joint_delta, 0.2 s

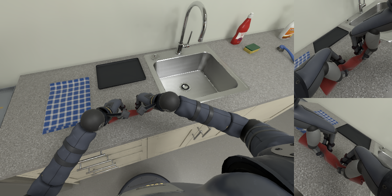R joints 25 38 -52 121 24 -63 51, 454 -61 54, 1 27 -96, 95 29 9, 4, tips 16 32 125, 21 54 126, 4 49 126, -13 48 122, -28 49 109. L joints 14 20 -41 120 11 -74 42, 452 15 55, 3 -27 -96, -97 22 -9, 6, tips 16 -31 124, 22 -54 127, 4 -49 125, -13 -46 121, -28 -90 109. Torso joints 824. Base. Head -14 54. Camera 121 -18 616, 57 -14 -81, -24 -97 0

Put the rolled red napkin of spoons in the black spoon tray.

R501500500500501499499496t500509498i499495498m500498499r500500500l500500500 L500501500501500501499494t500488497i499510497m500501499r500500500l500500500 B500500500 E500500
